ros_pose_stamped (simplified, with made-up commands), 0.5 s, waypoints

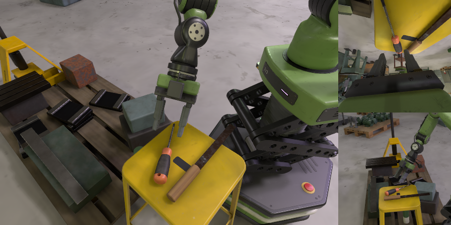R 468 139 672, 34 51 -80, -89 44 -10, 51. Camera 515 466 1056, -11 -70 -71, -99 17 -2
pose: {position: {x: 0.4682, y: 0.1388, z: 0.6723}, orientation: {x: -0.513, y: 0.796, z: 0.128, w: 0.293}}
gripper: {position: 0.0507}

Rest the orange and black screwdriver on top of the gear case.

pose: {position: {x: 0.4798, y: 0.1737, z: 0.6459}, orientation: {x: -0.550, y: 0.759, z: 0.141, w: 0.319}}
